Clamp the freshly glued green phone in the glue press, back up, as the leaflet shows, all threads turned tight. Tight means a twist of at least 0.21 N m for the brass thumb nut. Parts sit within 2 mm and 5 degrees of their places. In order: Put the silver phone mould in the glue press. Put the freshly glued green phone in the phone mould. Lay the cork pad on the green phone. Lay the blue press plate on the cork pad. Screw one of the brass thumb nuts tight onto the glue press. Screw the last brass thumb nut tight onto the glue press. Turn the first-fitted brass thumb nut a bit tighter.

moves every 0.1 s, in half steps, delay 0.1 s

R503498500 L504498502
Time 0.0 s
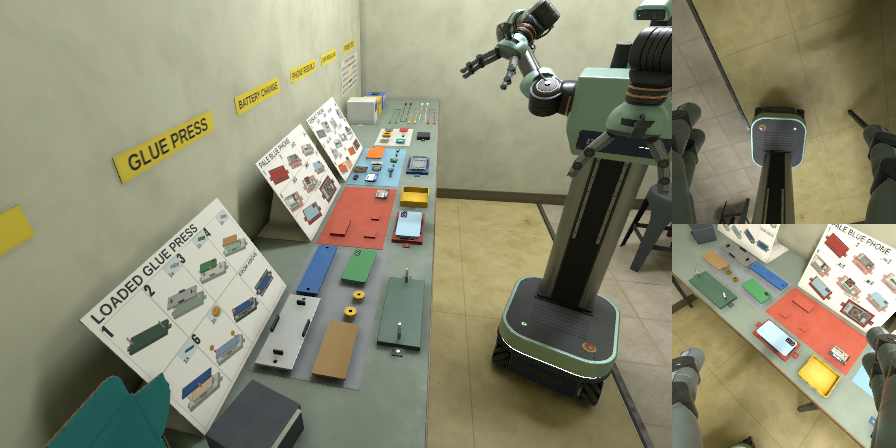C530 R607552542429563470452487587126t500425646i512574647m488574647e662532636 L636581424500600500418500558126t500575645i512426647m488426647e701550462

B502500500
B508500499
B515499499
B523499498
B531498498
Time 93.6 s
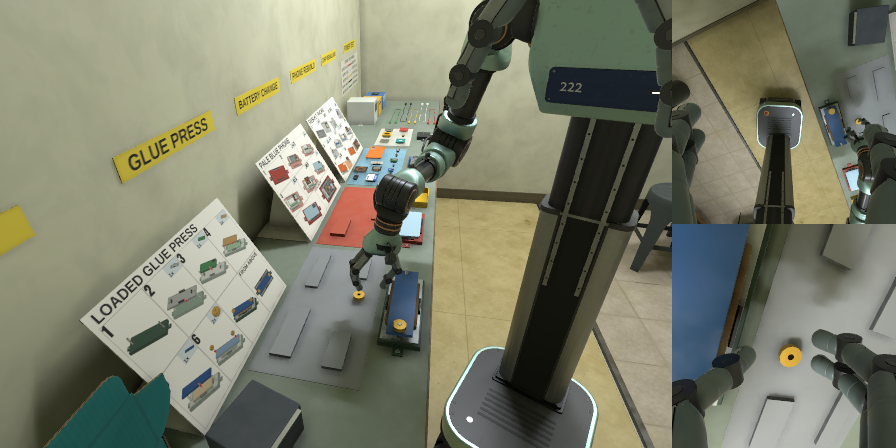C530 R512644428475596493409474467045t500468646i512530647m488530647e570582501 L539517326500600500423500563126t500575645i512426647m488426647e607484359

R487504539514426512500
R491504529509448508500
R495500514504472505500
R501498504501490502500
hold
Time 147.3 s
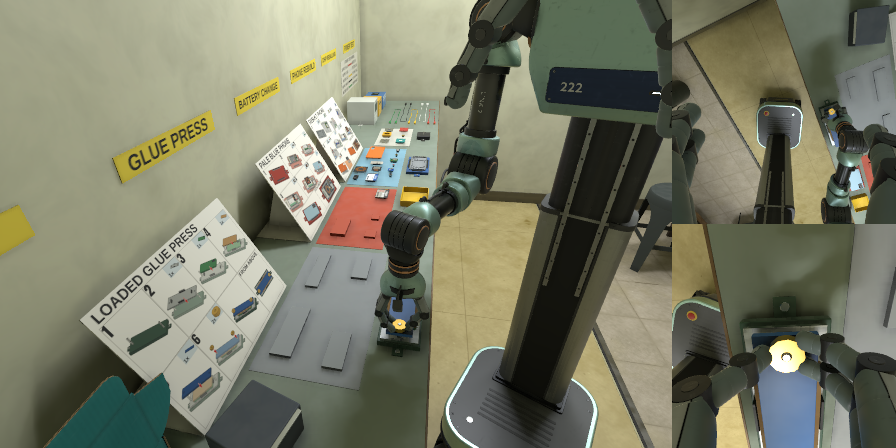C530 R526650397500600500404500529018t500482645i512517646m488518646e577590460 L539517325500600500422500563126t500575645i512426647m488426647e607484359

hold
hold
hold
hold
R501498502500536500500
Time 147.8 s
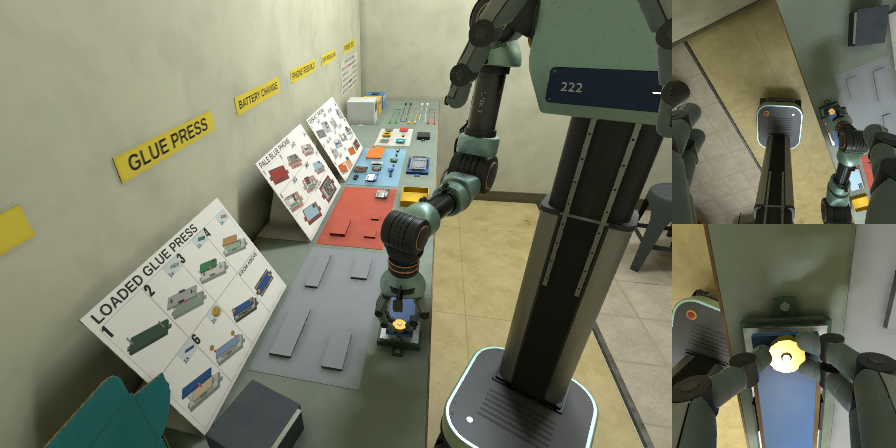C530 R526650397500600500403500525018t500482645i512517646m488518646e577590459 L539517325500600500423500563126t500575645i512426647m488426647e607484359

R501498502500566500500
R501498502500550500500
hold
R502498503500506500500i500481492m500479491
hold
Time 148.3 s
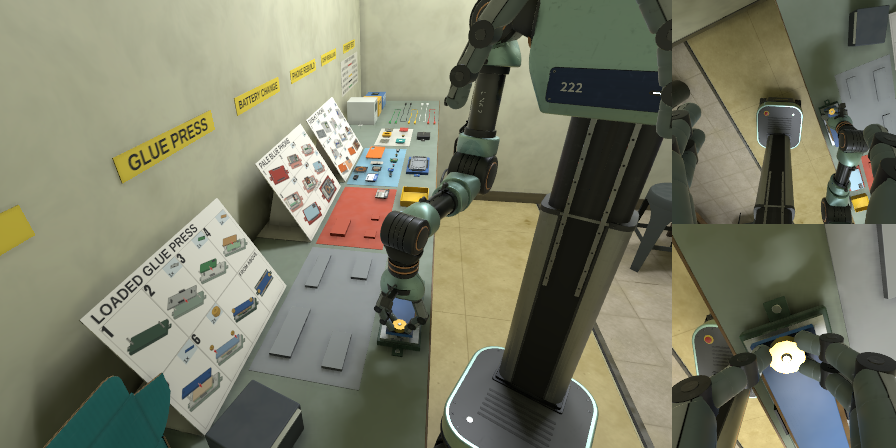C530 R526650397500600500414500551018t500482645i512516646m488518646e577590459 L539517325500600500422500563126t500575645i512426647m488426647e607484359

hold
Rt500521491i500485495m500484494
Rt500507497i500495498m500494498
Rt500499500i500501500m500501500
R502498503t500498500i500502500m500502500
Rt500498500i500503500m500503500
Rt500497500i500504500m500504500
Rt500491500i500510500m500507500
Ri500511500m500506500
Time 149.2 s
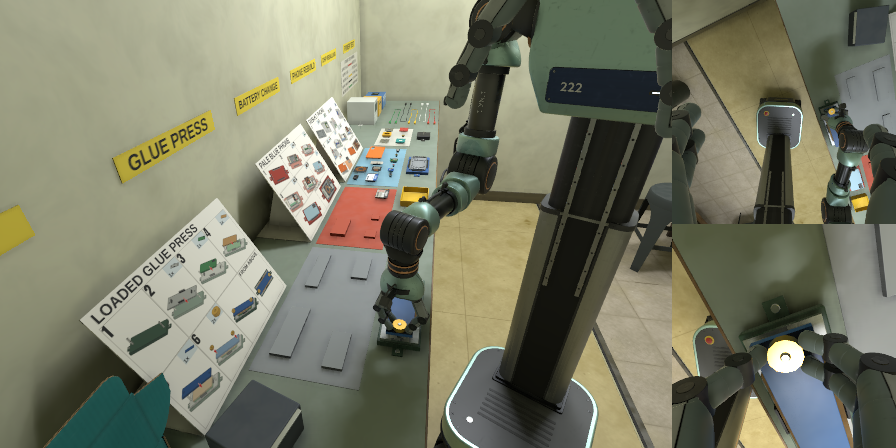C530 R526650397500600500415500552031t500476645i512523646m488524646e577590459 L539516326500600500423500563126t500575645i512426647m488426647e607484359

Ri500507500
Rt500498500i500502500m500502500
hold
hold
R503496500m500501500
hold
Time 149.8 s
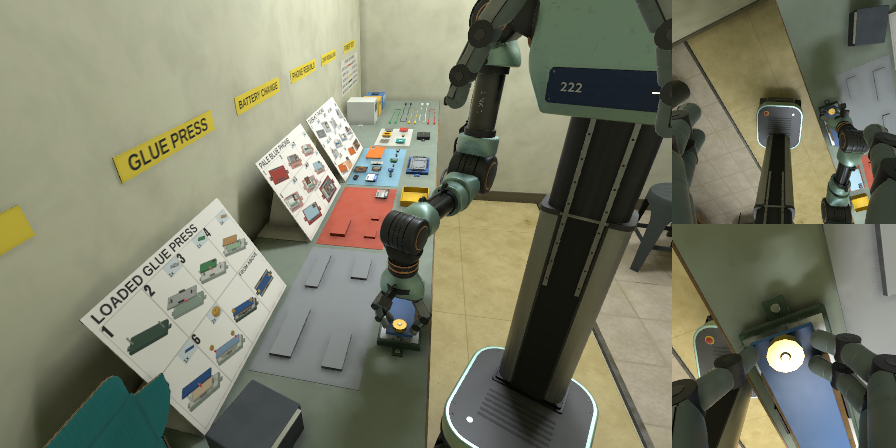C530 R526650397500600500415500552041t500470645i512529646m488528646e577590459 L539517326500600500423500563126t500575645i512426647m488426647e607484359

R503494500t500495500i500504500m500506500
R503476500t500491500i500509500m500510500
R504454505498500501500
R511436522495500506500
R521428542492500509500
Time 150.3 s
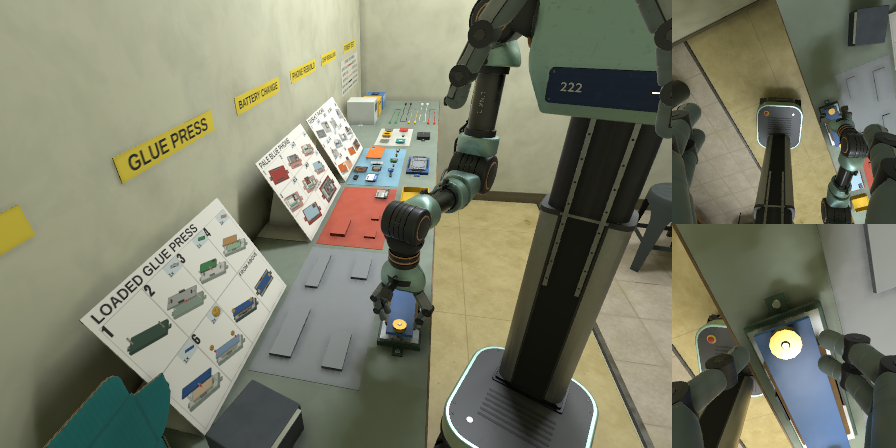C530 R527642399498600498415500552058t500462645i512537646m488537646e578590462 L539517325500600500422500563126t500575645i512426647m488426647e607484359

R532432564488500514500
R537446577485500516500
R536454583483500517500
R534460577483500517500
R528468559488500514500
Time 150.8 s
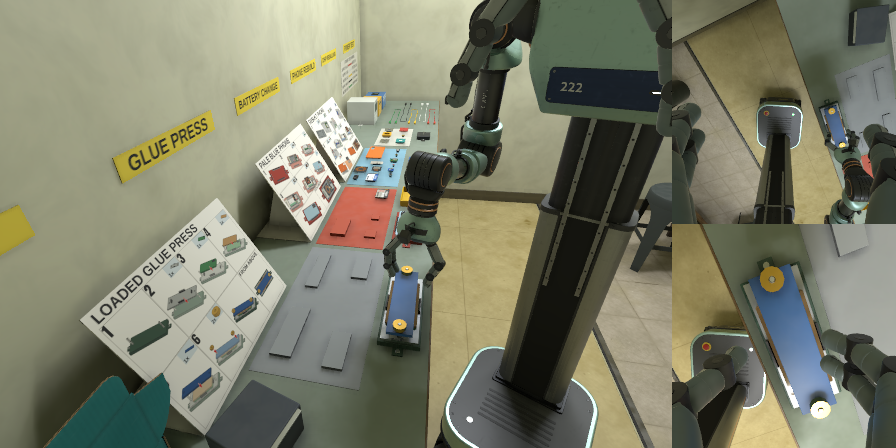C530 R535627417484597484415494553059t500462645i512538646m488538646e590587490 L539516326500600500423500563126t500575645i512426647m488426647e607484359

R520476540492500509500
R511488519
R505496506498500501500
hold
hold
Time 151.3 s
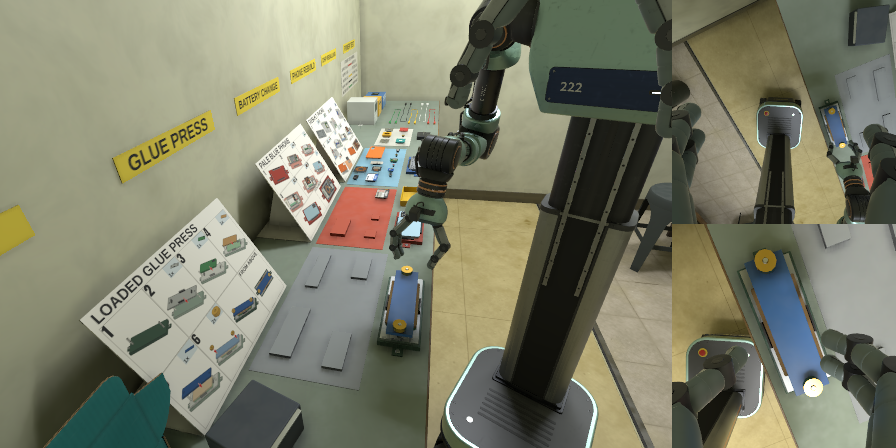C530 R537624423480596480416493553059t500462645i512538646m488538646e591583500 L539517325500600500422500563126t500575645i512426647m488426647e607484359

hold
hold
hold
hold
hold
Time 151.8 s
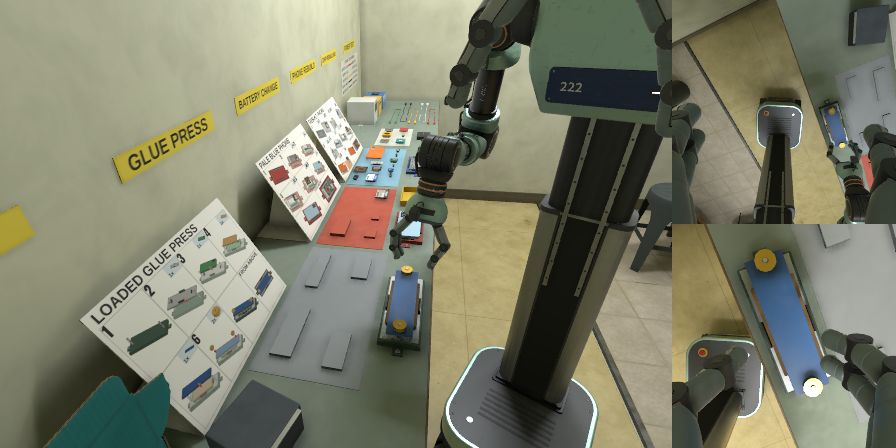C530 R537624423480596480416493553059t500462645i512538646m488538646e591583500 L539517326500600500423500563126t500575645i512426647m488426647e607484359

hold
hold
hold
hold
hold
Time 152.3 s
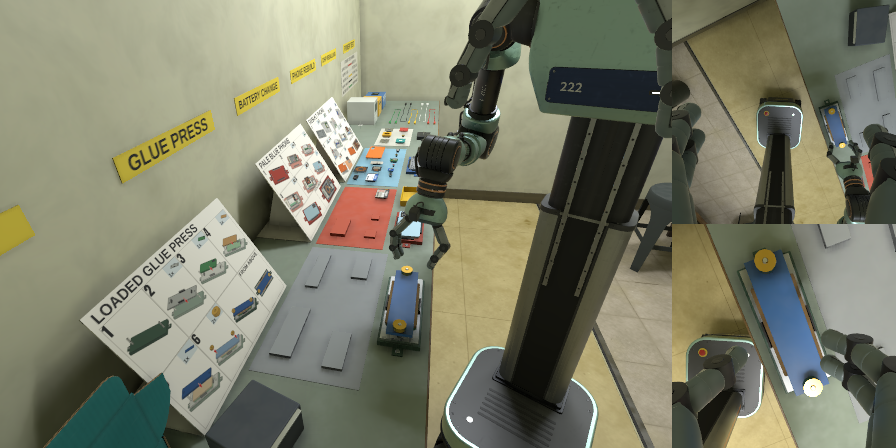C530 R537624423480596480416493553059t500462645i512538646m488538646e591583500 L539517326500600500423500563126t500575645i512426647m488426647e607484359

done
